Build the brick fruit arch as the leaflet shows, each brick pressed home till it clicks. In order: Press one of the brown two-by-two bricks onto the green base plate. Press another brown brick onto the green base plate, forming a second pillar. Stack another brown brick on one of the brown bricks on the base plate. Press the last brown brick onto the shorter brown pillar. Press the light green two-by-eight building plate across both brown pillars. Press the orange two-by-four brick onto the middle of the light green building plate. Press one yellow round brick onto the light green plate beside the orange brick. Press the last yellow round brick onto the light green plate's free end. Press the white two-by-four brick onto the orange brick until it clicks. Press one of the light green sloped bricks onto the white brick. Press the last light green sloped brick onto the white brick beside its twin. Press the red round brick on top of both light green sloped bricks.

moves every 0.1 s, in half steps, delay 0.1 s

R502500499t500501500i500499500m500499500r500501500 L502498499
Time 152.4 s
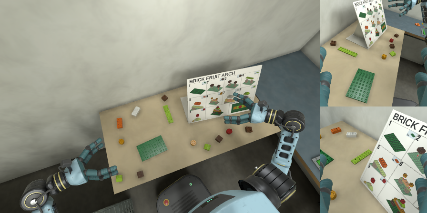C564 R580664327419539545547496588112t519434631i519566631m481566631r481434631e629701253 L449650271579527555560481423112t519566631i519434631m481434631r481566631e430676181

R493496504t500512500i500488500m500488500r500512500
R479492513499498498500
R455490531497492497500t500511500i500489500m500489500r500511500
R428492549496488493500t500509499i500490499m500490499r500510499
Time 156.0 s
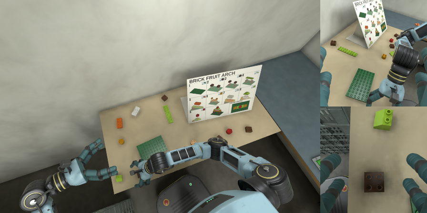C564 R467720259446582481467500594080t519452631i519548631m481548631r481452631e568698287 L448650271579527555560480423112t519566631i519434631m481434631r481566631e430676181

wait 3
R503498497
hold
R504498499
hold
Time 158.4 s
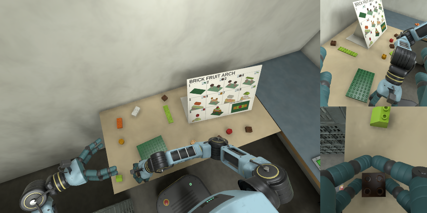C564 R467722261446582482467499594000t519492626i519504625m481521631r481479631e569697288 L448650271579527555560480423112t519566631i519434631m481434631r481566631e430676181

R518480619500488500500m500497501e522474541
R519488626500488500500m500496500r500505500e522472541
R517494618500488500500m500494500
R513508586m500493499r500507499
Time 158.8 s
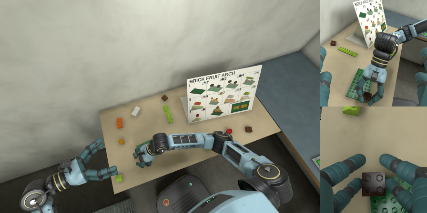C564 R470719280447582478461500592017t519483630i519516631m481522632r481478632e572694294 L448650271579527555560480423112t519566631i519434631m481434631r481566631e430676181

R509518553m500492499r500508499
R505518525i500501500m500492498
Rm500491497r500509498
hold
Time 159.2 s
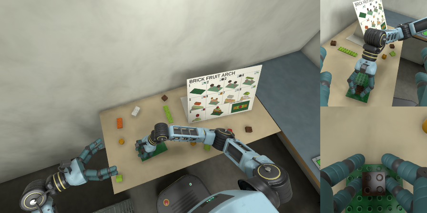C564 R471721289448582477459500591019t519482631i519518631m481522633r481478633e574692297 L448650271579527555560480423112t519566631i519434631m481434631r481566631e430676181

Rm500490497r500510497
Rm500489497r500511497
Rr500512496
R503500497500498500500m500488496
R503502497r500513495
R503506497m500487496
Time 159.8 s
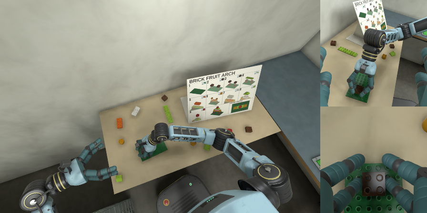C564 R471722289448582477459500591020t519482631i519518631m481522632r481479632e574692297 L448650271579527555560480423112t519566631i519434631m481434631r481566631e430676181

R502508499r500514495
R502510499m500486495
R502512499m500485495r500515495
R502514499
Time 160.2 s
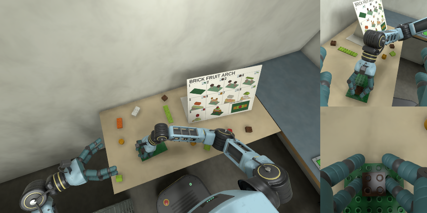C564 R471723289448582476458500591020t519482631i519518631m481521632r481479632e574692297 L448650271579527555560480423112t519566631i519434631m481434631r481566631e430676181

R502518499m500484495r500516495
R502518499m500484494
Rm500483494r500517494
hold
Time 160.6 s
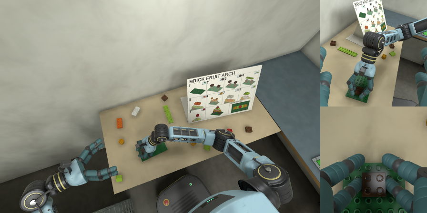C564 R471725289448582477458499591020t519482631i519518631m481521631r481479632e575692296 L448650271579527555560480423112t519566631i519434631m481434631r481566631e430676181

Rm500482494r500518494
hold
Rm500481494r500519494
Rt500493500i500507500m500488495r500512495
R500504497t500481500i500519500m500501497r500499497
R500500497t500471500i500529500m500516500r500484500
R502494499m500521500r500479500
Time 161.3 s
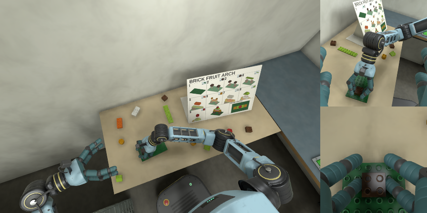C564 R471725289448582477458500591032t519476631i519523631m481522631r481478631e574692296 L448650271579527555560480423112t519566631i519434631m481434631r481566631e430676181

R503486497t500486500m500523501r500476501
R504472499m500517500r500483500
R505458503
R511450522500508503500
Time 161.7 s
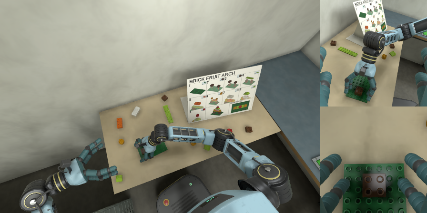C564 R471723289448582476458500591078t519453631i519546631m481543631r481457631e574692297 L448650271579527555560480423112t519566631i519434631m481434631r481566631e430676181

R518450545500516503500i500501500
R527462572498530501500e526494512
R534474589498540501500
R539488601498546501500
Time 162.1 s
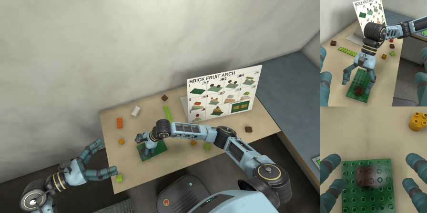C564 R473716295446582480465500594079t519452631i519548631m481548631r481452631e577690299 L448650271579527555560480423112t519566631i519434631m481434631r481566631e430676181

R542496604500548503500
R543500605500548503500
R542502604501550504500
R542502607503550503500
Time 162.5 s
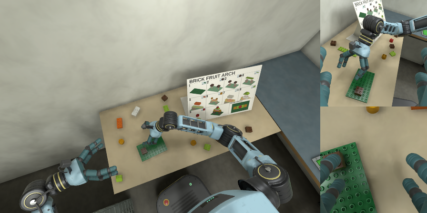C564 R479714312442581494491500600079t519452631i519548631m481548631r481452631e583690301 L448650271579527555560480423112t519566631i519434631m481434631r481566631e430676181

R543504605501550502500e524502500
R543502605501548502500
R543504605500548503500
R543504605503550503500
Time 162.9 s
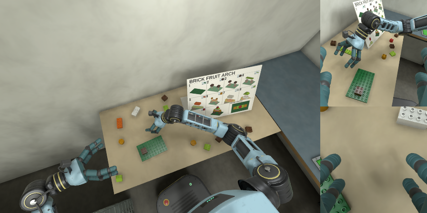C564 R485715330441580511519500598080t519452631i519548631m481548631r481452631e588690301 L448650271579527555560480423112t519566631i519434631m481434631r481566631e430676181

R543504605503550503500
R543504605503550503500
R542502604503550503500
R542502604503550503500
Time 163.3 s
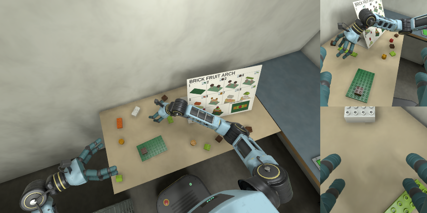C564 R492716348445579527545501589080t519452631i519548631m481548631r481452631e590689302 L448650271579527555560480423112t519566631i519434631m481434631r481566631e430676181

R542502604504550502500
R542504601503548500500e477490507
R540506592503544500500e473492505
R531510573503536500500
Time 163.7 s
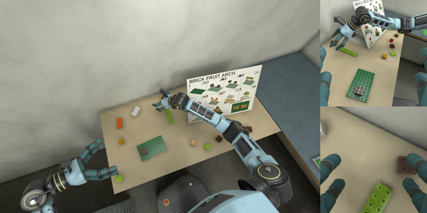C564 R498717366454578542568501573080t519452631i519548631m481548631r481452631e589687303 L448650271579527555560480423112t519566631i519434631m481434631r481566631e430676181

R522512550503526500500
R512512526
hold
R503502503501502502500
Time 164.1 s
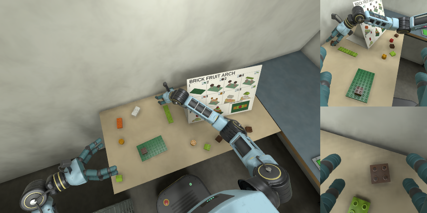C564 R503718376462578550579500561080t519452631i519548631m481548631r481452631e585686304 L448650271579527555560480423112t519566631i519434631m481434631r481566631e430676181

hold
R502498499
hold
R500498506t500512500i500488500m500487500r500513500
R497498521500502500500
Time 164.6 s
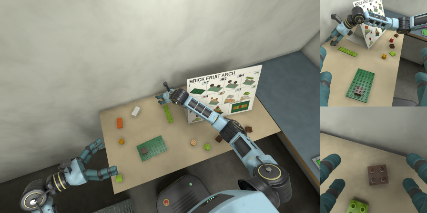C564 R503719377462578550580500560080t519452631i519548631m481548631r481452631e585686304 L448650271579527555560480423112t519566631i519434631m481434631r481566631e430676181

R495508528t500512500i500488500m500488500r500512500
R497526521t500510500i500489500m500490500r500510500e484486509
R501538510t500507499i500490499m500490499r500510499e494492505
R504536502t500504500i500496500m500496500r500504500e500496503
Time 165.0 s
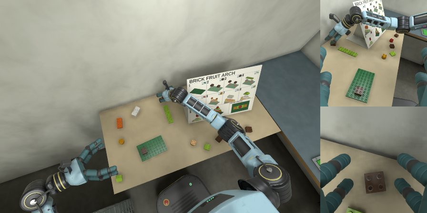C564 R502720380462578550580500560054t519465631i519535631m481535631r481465631e583685305 L448650271579527555560480423112t519566631i519434631m481434631r481566631e430676181

R504526499t500507499i500490499m500490499r500510499
Rt500501500i500500501m500500501r500500501
hold
Ri500503500
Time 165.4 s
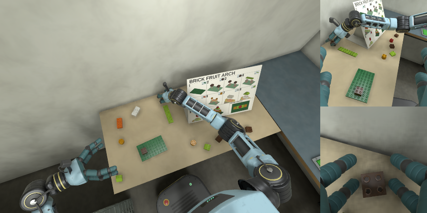C564 R502725381462578551580500559039t519472631i519527631m481527631r481473631e583684305 L448650271579527555560480423112t519566631i519434631m481434631r481566631e430676181

Rm500502500r500498500
hold
Rt500505501i500493500m500493500r500507500
Rt500502500i500496499m500496499r500504499
Rt500510498i500484496m500483496r500517496
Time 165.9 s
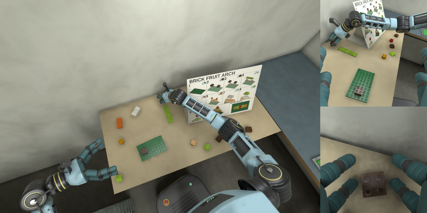C564 R502726381462578551580500559042t519471631i519529631m481529631r481471631e583684305 L448650271579527555560480423112t519566631i519434631m481434631r481566631e430676181

Rt500505500i500495500m500495500r500505500
Rm500496501r500504501
Rt500503501i500499502m500502501r500498501
Rt500503500i500496500m500494499r500506499
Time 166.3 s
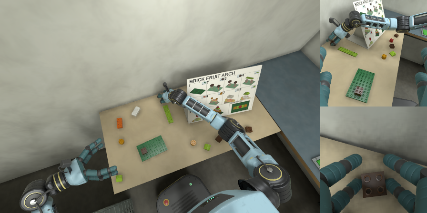C564 R502725381462578551580500559025t519479631i519520630m481523631r481477631e583684305 L448650271579527555560480423112t519566631i519434631m481434631r481566631e430676181

Rt500512496i500482494m500480493r500520493
Rt500518491i500472486m500469485r500531485
Rt500514493i500478488m500472487r500528487
Rt500493503i500511504m500497500r500503500
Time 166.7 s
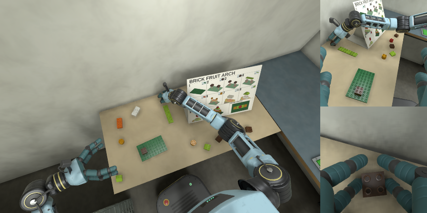C564 R502726381462578551580500559002t519489628i519507627m481521631r481479631e583684305 L448650271579527555560480423112t519566631i519434631m481434631r481566631e430676181

Rt500490505m500497500r500504500
R502496499m500496500
R500480497i500508503m500494500r500506500
R501464492500498500500m500493499r500507499
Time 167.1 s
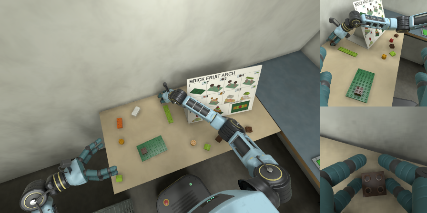C564 R502725381462578551580500559016t519483630i519515630m481522632r481478632e583684305 L448650271579527555560480423112t519566631i519434631m481434631r481566631e430676181

R498452473500490500500m500492499r500508499
R497452450500480500500
R493462424500468500500m500491498r500509498
R492476404500458500500m500490497r500510497
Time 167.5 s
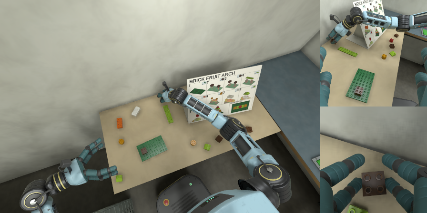C564 R501719377460578549578500563020t519482631i519518631m481522632r481478633e586684306 L448650271579527555560480423112t519566631i519434631m481434631r481566631e430676181

R490488393500452500500
R490496387499448498500m500489497r500511496
R489500386499448498500m500489497r500512496e539514487
R487500384499448498500m500488496
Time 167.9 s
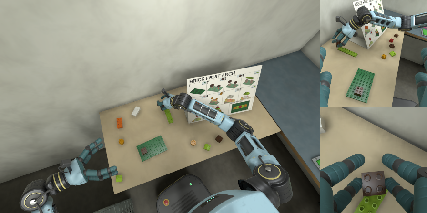C564 R500716361450577538560499580020t519482631i519518631m481522632r481478632e594685304 L448650271579527555560480422112t519566631i519434631m481434631r481566631e430676181

R487502384498448501500m500487496r500513496
R487502384498448501500r500514495
R489502386498448501500m500486495
R489502386499448498500r500515495
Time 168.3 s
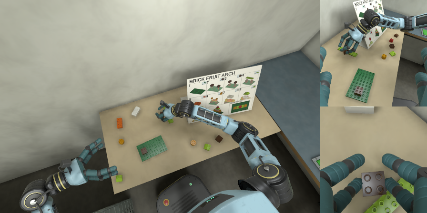C564 R497716342441578523535499594020t519482631i519518631m481521632r481478632e600687302 L448650271579527555560480423112t519566631i519434631m481434631r481566631e430676181

R489502386499446498500m500485495r500515495
R487502384499446498500r500516494
R490502384498448501500m500484494
R490504384498448501500m500483494r500517494
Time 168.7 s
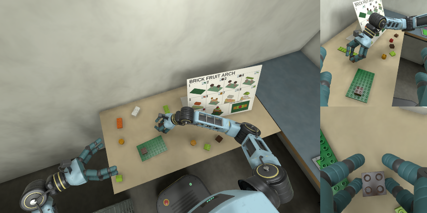C564 R495717323438578505507499600020t519482631i519518631m481521632r481479632e602687302 L448650271579527555560480423112t519566631i519434631m481434631r481566631e430676181

R491506392498450501500e489512491
R492508402498454501500r500518493
R493518427497466500500m500482493r500519493
R496524453500478500500m500481493
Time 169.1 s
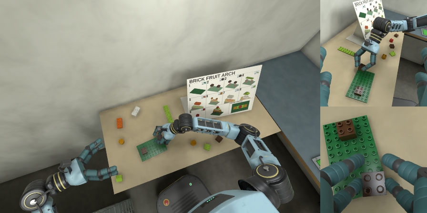C564 R493718305438578487479499598020t519482631i519518631m481521632r481479632e602689301 L448650271579527555560480423112t519566631i519434631m481434631r481566631e430676181

R500522476r500520493
R502512490500496500500m500480492
Rr500521492
Rm500479492
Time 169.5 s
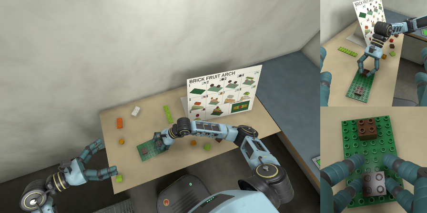C564 R493721299440578482470499595020t519482631i519518631m481521632r481479632e601690300 L448650271579527555560480423112t519566631i519434631m481434631r481566631e430676181

Rr500522492
Rm500478491
R501500502500496500500r500523491
R501504502500492500500m500477491
R501506502500490500500r500524491
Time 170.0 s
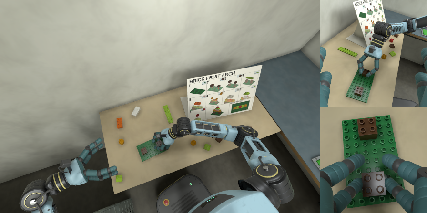C564 R493721299440578481469500595020t519482631i519518631m481521632r481479632e601690300 L448650271579527555560480423112t519566631i519434631m481434631r481566631e430676181

R501508502
R500510500m500476490r500525490
R502512499
R500516497m500475490r500526490
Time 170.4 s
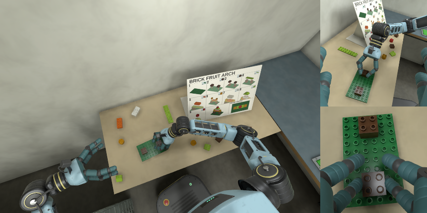C564 R493723300441578478465500594020t519482631i519518631m481521632r481479632e600690300 L448650271579527555560480423112t519566631i519434631m481434631r481566631e430676181

R500518497
R499518498m500474489r500527489
R499516498
Rm500473489r500527489
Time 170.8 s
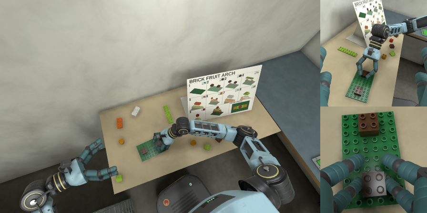C564 R493724299441578479465500594020t519482631i519518631m481521631r481479632e600690299 L449650271579527555560480423112t519566631i519434631m481434631r481566631e430676181

Rr500528488
hold
Rm500472488r500529488
Rt500493500i500507500m500478490r500522490
R499506498t500481500i500519500m500491494r500510494
R500500500t500471500i500529500m500505499r500495499
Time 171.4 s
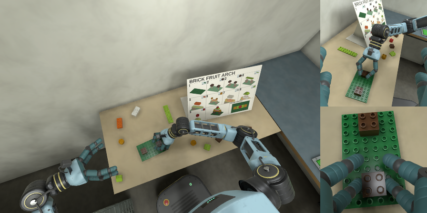C564 R493724299441578479465500594026t519479631i519520631m481521631r481479631e600690299 L449650271579527555560480423112t519566631i519434631m481434631r481566631e430676181

R500494500m500510500r500490500
R502488499m500515501r500486501
R502478499m500519501r500482501
R503468497i500503500m500518501r500482501
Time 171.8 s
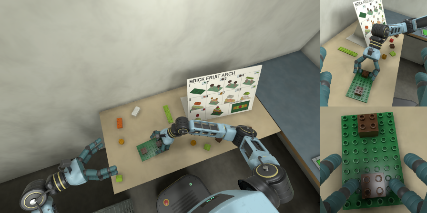C564 R492723299441578478465500594078t519452631i519546631m481534631r481467631e600690300 L448650271579527555560480423112t519566631i519434631m481434631r481566631e430676181

R502462499m500514500r500486500
R502462499r500491500
R502472499
Rr500497500
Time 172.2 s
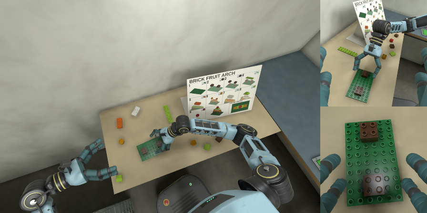C564 R492718299441578479466500594080t519452631i519548631m481547631r481454631e599689301 L448650271579527555560480423112t519566631i519434631m481434631r481566631e430676181

hold
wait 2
R501498502
R501490502e497494500 L503490500e500492503
R503476500e497480500 L504476499e500478503
